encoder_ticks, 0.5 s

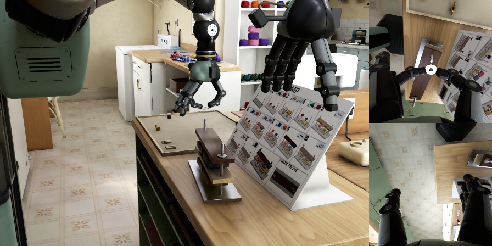R joints 150 56 -139 113 -83 29 45, 455 -372 342, 0 0 -100, 0 100 0, 126, tips 0 -75 145, 23 74 147, 0 74 147, -23 74 147. L joints 113 29 -118 113 -67 12 -2, 476 129 190, -1 0 -100, 100 10 -1, 18, tips 0 20 129, 23 -86 142, 0 -16 131, -23 -83 142. Torso joints 812. Base. Camera 96 -875 461, 29 91 -28, 95 -30 0
3754,2680,468,3334,1103,2378,2565,126,0,-75,145,23,74,147,0,74,147,-23,74,147,3334,2376,711,3337,1281,2190,2022,18,0,20,129,23,-86,142,0,-16,131,-23,-83,142,812,0,0,2048

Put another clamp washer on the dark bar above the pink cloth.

3754,2681,468,3334,1103,2378,2565,126,0,-75,145,23,74,147,0,74,147,-23,74,147,3326,2376,707,3336,1287,2179,2018,3,0,16,128,23,-87,141,0,-11,129,-23,-83,142,812,0,0,2048
